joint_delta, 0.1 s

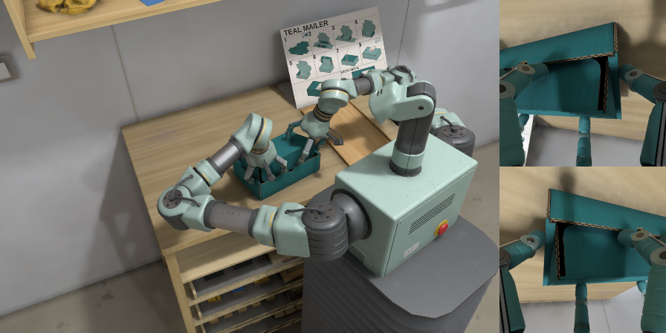R joints 83 33 -72 128 -141 111 163, 441 -63 90, 29 24 -93, 24 92 32, 97, tips 0 -57 146, 49 27 147, -49 26 147. L joints 78 36 -66 128 -141 113 152, 446 86 89, 27 -27 -92, -17 93 -32, 95, tips 0 56 147, 49 -27 147, -49 -25 147. Torso joints 308. Base. Camera -399 680 1061, 61 -40 -68, -58 -81 -5

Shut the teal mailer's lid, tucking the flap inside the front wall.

R495504508477554479428499t500502500i502501500m502500500 L499500504472555487428498t500499500i499499500m502498500 B500500500
